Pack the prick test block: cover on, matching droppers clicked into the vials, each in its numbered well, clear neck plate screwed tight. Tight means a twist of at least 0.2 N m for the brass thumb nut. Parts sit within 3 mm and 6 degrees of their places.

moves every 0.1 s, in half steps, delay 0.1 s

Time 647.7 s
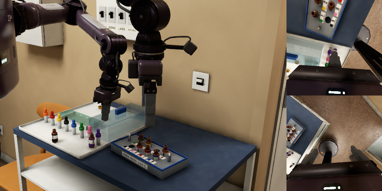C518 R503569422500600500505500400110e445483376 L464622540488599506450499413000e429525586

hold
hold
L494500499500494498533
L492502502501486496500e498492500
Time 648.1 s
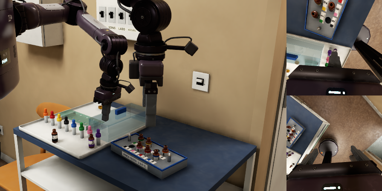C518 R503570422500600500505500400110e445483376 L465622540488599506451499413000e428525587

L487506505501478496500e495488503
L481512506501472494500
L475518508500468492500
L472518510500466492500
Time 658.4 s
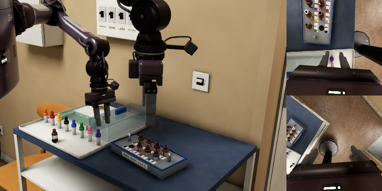C518 R503569423500600500505500400110e446483376 L457627543511598485426498433033e393529598

L397504527495506495500
L397504527493506495500
L397506527492508493500
L399510527494508493500
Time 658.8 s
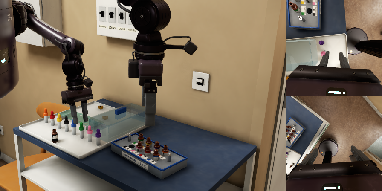C518 R503569423500600500505500400110e446483376 L435629549515597479423498437033e360529592

L409512522494508493500e393480444
L422514519495506495500e418484446
L442516515497504497500e451482464
L461514509497504497500e475486479
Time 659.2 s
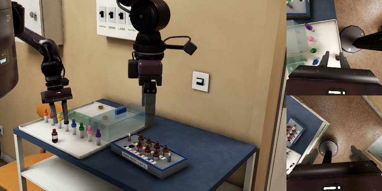C518 R503569422500600500505500400110e446483376 L415632555518595474419499441033e341524580

L476512503497504497500e487494489
L486510503
L492506500500502498500
L496504499
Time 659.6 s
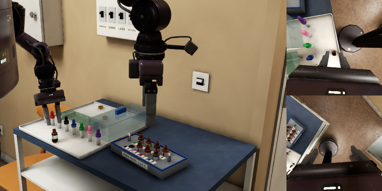C518 R503569422500600500505500400110e446483376 L412634556519594472418500443033e339523578

L496502499
hold
hold
L498512498
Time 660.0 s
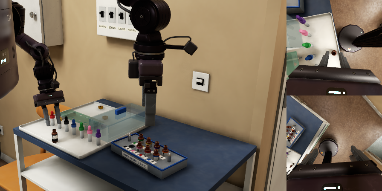C518 R503569422500600500505500400110e446483376 L411635556520594472418500443033e339523578

L498526498
L498534498
L497536497e518520516
Re503500503 L497534497e518522515
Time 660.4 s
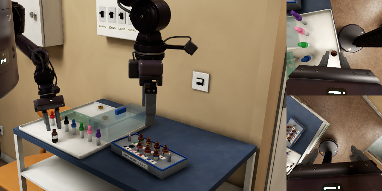C518 R503569423500600500505500400110e446483376 L411642555520594472418500443033e342526581

L498530498500500500500e519518512
L498520498
L498510498
L498504498
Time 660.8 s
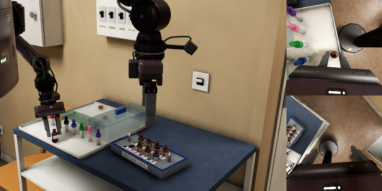C518 R503569423500600500505500400110e446483376 L411647556519594472418500443033e345529583

hold
hold
L500498498500500500467
hold
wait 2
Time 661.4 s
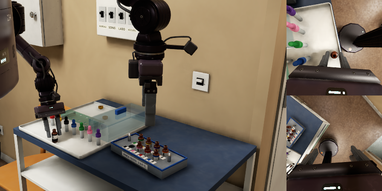C518 R503569422500600500505500400110e446483376 L411647555519594472418500443023e345529583

hold
hold
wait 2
L498482498
L502460498500498500500
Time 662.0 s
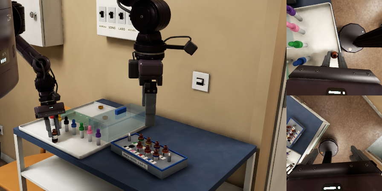C518 R503569423500600500505500400110e446483376 L411646556519594472418500443022e344528583

L517442492500496500500e485488489
Re503502503 L540432487500494500500e493496495
L562436482500492500500e520506516
L579448478500490500500e546518533
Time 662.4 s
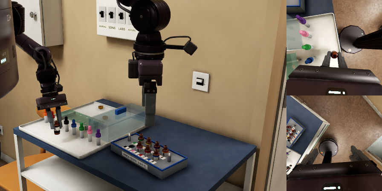C518 R503569422500600500505500400110e446483376 L418634554521594473420500440022e343527582

L590462474500490500500e572526545
L595474475500492500500e593524551
L594480473500492500500e607518548
L596484472500490498500
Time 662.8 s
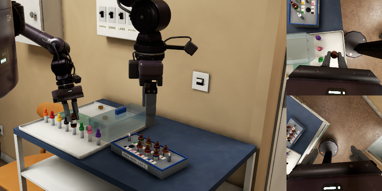C518 R503569423500600500505500400110e446483376 L438627549522594474424500435022e362531593

L596490472500490498500
L596496472500490500500
L596500472500490500500
L596504472500492498500
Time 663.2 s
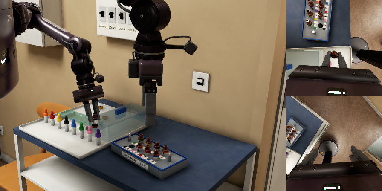C518 R503569423500600500505500400110e446483376 L460626543524594476430499429022e389529598

L594510471500492498500
L590516474500490498500e618488476
L579520476500490498500e601490473
L564522482500492498500e576500475
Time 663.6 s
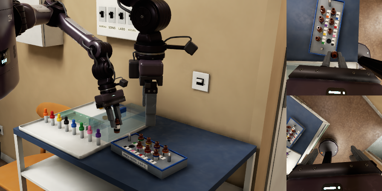C518 R503569423500600500505500400110e445483376 L481629538526594477435499424022e413527594

L541522489500494500500
L525518492500496498500
L511516495
L503512497500498500500
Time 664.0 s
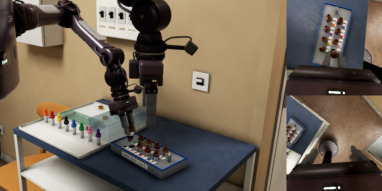C518 R503569422500600500505500400110e445483376 L490634535527594478438499422022e421529591

L500508500
L500504500
L498502498
hold
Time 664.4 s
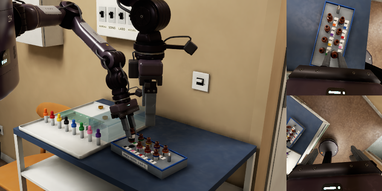C518 R503569422500600500505500400110e445483376 L491636535527594478438499421022e422529590

hold
hold
L498510500
L498522500502498498500
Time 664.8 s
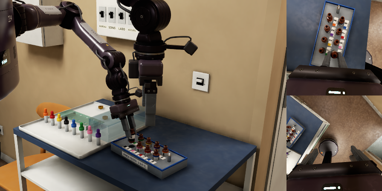C518 R503569422500600500505500400110e445483376 L491637536527594478438499421022e423529590

L498526498
L498526498500500500500
L498522498
L496520499
